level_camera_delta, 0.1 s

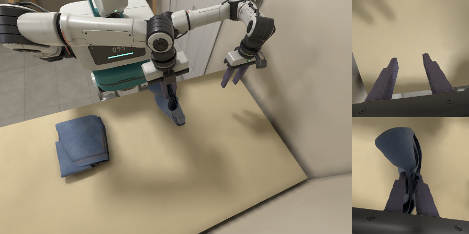R 23 517 363, 14 99 6, 93 -15 34, 18. L 286 569 475, 0 100 0, -93 0 -37, 50. Base. Camera 1521, 8 89 46, 100 -9 0

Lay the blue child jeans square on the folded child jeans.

R499496500499500501491 L500500500 B500500500
